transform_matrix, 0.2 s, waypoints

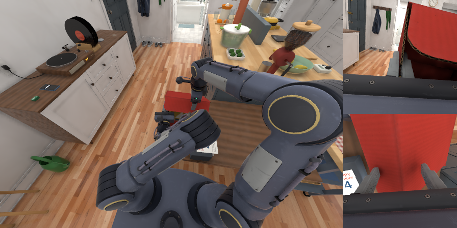R 498 -46 230, 19 0 -98, 98 0 19, 81. L 517 115 165, 98 9 17, 8 -99 7, 3. Base. Camera 46 11 687, 60 9 -79, 15 -99 0
right matrix: -0.002 0.982 0.191 0.498 1.000 0.002 0.001 -0.046 0.001 0.191 -0.982 0.230; gripper: 0.081
left matrix: -0.178 0.079 0.981 0.517 0.059 -0.994 0.091 0.115 0.982 0.074 0.173 0.165; gripper: 0.003
base: 0.000 0.000 0.000

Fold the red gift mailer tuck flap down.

right matrix: 0.000 0.980 0.200 0.501 1.000 0.000 0.002 -0.046 0.002 0.200 -0.980 0.229; gripper: 0.078
left matrix: -0.190 0.061 0.980 0.517 0.070 -0.995 0.075 0.113 0.979 0.083 0.184 0.165; gripper: 0.005
